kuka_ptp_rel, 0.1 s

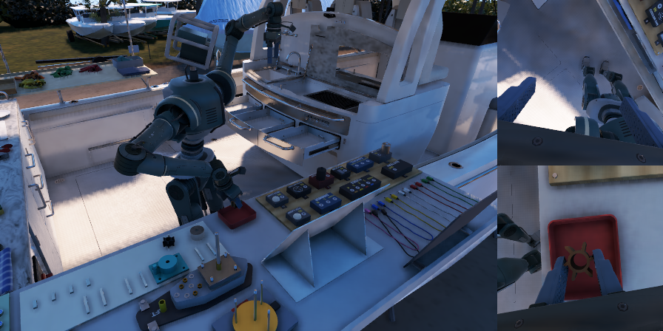R joints 43 91 -71 133 -101 47 -20, 314 -279 77, 20 35 -92, 88 -48 0, 34. L joints -1 141 37 93 -32 109 -148, 312 276 536, 0 0 -100, 0 -100 0, 110. Torso joints 507. Base. Camera 689 -1257 865, -27 82 -51, 95 31 0

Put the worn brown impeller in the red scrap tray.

R: PTP_REL {A1 -0.40, A2 -0.28, A3 -0.30, A4 -0.42, A5 -0.49, A6 -0.48, A7 -0.08}
R: GRIP(23.7)
